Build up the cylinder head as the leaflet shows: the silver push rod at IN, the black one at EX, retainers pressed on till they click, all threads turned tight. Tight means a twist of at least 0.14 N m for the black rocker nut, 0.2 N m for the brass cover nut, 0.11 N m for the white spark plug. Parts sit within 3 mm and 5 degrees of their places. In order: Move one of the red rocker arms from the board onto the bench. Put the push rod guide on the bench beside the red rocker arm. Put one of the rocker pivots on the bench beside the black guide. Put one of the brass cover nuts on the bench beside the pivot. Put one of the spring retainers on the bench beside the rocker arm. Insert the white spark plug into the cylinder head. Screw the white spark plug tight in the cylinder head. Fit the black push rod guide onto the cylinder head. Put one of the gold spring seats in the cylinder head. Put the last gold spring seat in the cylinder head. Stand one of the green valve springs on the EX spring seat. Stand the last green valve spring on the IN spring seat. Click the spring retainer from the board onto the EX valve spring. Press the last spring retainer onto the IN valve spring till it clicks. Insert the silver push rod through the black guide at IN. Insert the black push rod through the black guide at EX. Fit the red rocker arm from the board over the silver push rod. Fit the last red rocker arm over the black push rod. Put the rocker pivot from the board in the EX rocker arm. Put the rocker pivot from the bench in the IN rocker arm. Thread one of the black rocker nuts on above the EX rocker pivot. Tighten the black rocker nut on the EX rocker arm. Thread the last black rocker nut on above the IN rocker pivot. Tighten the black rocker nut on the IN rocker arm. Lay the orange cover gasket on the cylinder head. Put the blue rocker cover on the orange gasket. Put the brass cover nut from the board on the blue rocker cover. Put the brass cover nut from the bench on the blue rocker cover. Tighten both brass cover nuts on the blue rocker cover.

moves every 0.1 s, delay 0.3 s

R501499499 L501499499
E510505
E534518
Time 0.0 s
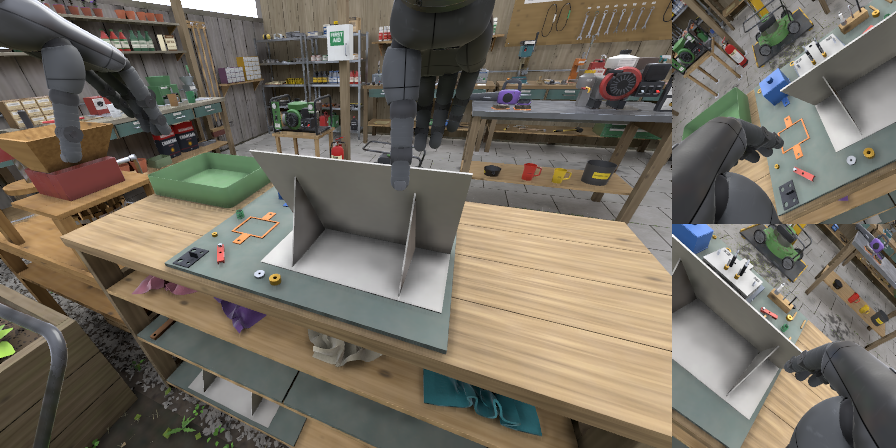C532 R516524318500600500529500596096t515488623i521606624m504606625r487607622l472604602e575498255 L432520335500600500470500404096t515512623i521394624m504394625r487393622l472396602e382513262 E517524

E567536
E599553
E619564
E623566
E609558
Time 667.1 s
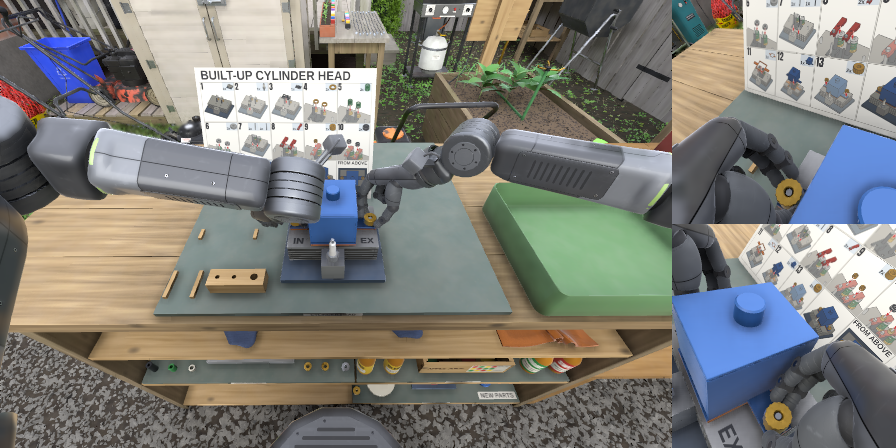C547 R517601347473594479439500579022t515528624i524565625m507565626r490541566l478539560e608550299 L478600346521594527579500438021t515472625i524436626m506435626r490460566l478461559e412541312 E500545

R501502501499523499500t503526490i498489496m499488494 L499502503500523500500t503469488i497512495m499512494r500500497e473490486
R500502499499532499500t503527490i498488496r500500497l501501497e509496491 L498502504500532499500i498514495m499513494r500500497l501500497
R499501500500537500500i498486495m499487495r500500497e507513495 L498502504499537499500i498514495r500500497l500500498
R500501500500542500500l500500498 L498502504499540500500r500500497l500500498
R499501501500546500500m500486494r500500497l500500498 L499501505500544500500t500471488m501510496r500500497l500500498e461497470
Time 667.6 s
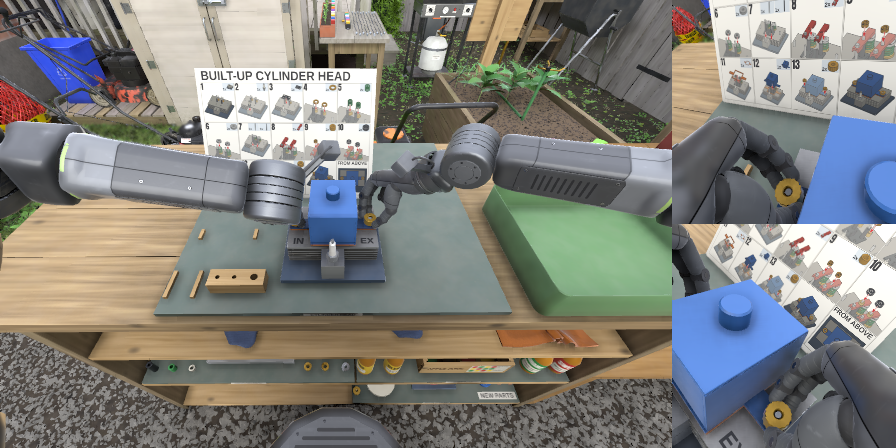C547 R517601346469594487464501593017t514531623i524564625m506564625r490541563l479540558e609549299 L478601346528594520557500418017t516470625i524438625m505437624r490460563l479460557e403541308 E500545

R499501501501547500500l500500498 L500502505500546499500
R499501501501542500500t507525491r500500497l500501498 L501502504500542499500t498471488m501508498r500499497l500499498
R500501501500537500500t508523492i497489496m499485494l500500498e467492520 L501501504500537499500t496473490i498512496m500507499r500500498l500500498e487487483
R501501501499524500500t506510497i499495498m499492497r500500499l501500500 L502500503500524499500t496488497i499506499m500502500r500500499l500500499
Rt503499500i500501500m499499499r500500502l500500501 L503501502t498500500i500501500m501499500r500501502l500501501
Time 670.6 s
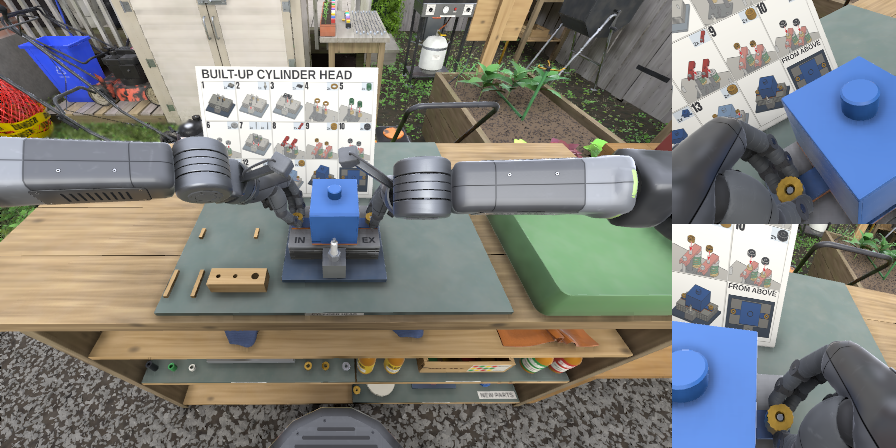C547 R517601346471594518550500586016t506532623i524561625m506565626r490540559l479539554e596549308 L478601346532594490473499404014t525467624i524436625m504441621r490460558l479460553e389539297 E500545

Lt485475489r500499499l500499499
Rt516525491m500493497r500501499l500501499 Lt488475490i497513496m501502501
R496502503t508512497i499493497m500496498 L501499502500501498500t493488496i499506498m501501500
R495502502499499501500t500499500i501500500m500500499r500499500l500500501 L501499500500500498500t501500500i501500500m500501500r500501501
R495502501499498501500t500499500i501501500m500501500r500499501l500499501 L500499500500499498500t500501500i501499500m500499500
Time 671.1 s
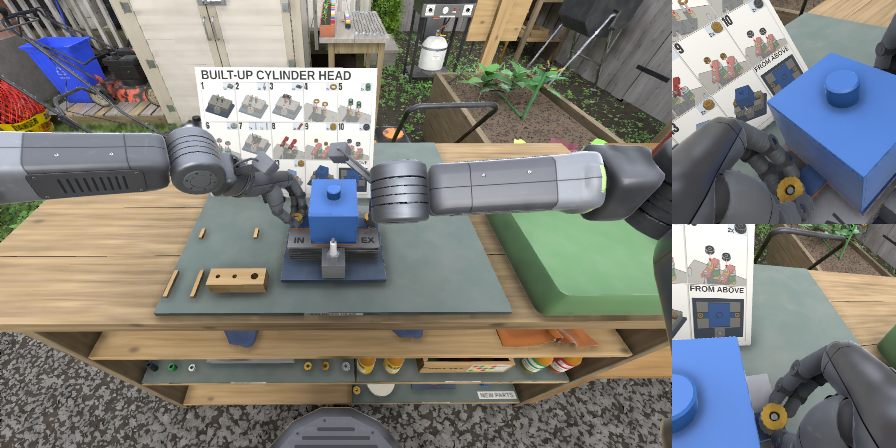C547 R518601346473594521559499581013t508532623i523562626m506560624r490542557l478541551e593549310 L478601347530594487464499407013t525468624i524437625m504441621r490458557l478459551e389538297 E500545

R495502501499496501500t501498500i500501500m500502500 L501499500500498499500t499502500i500499500m500498500
R496501501499491500500t501498500i500502499m500502500 L501500500500493499500t499502500i499498500m500497500
R497501502499484500500t501497500i500503499m500504500 L501500499500486500500t499502500
R498502502499474500500t501497500 L501500498500476500500i500498500m501497501
R499502503499465501500t501498500m500502500 L501500499500466500500e506496504
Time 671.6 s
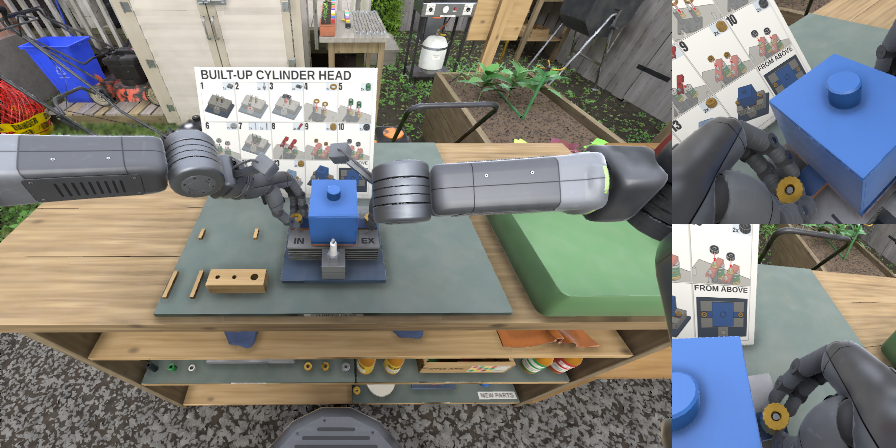C548 R517601346472594519555499584019t506530623i524565625m506562624r490541557l478540552e594549309 L478601346532594489469500405018t526470624i525434625m504440621r490459557l478459551e388538296 E500545

R500502504499460501500 L502500500500460500500
R500502504499458500500 L502501500500458500500i500501500e525492518
R499502504499459500500e525492478 L501501500501459500500m500503499
R499501504500461501500e517489483 L500501500501461500500m500504498
R499500504500471501500t507503501i499502500m501503501r500499509l501499508e511488488 L500500500501470500500t490497500i499505500m502496502r500500509l501502508
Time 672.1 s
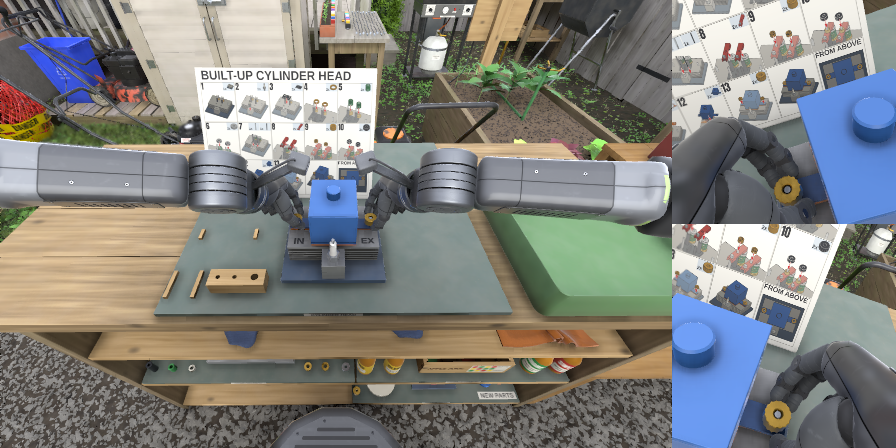C547 R517601346467594501504501600024t508527623i524567625m506565624r490541557l478540552e605550302 L478601346533594506520499402023t525471624i525433625m504434623r490459557l478459551e392539300 E500545

R499501504 L500501501i499506500
Rt506503501i500502501 Lt492497500i499501499
R499502502500502500500t502503501i500502501 L499502502500501500500t497501500i499503499
R500501501500508500500t502505499i500498500m500497499l500500499 L499501502500507500500t501490497i499508498m500505499r500500499
R500501500500518499500t502515495i499492498m499492498r500500498l500500497 L498501502500518500500t503478492i498514496m500510497r500500497l500500498
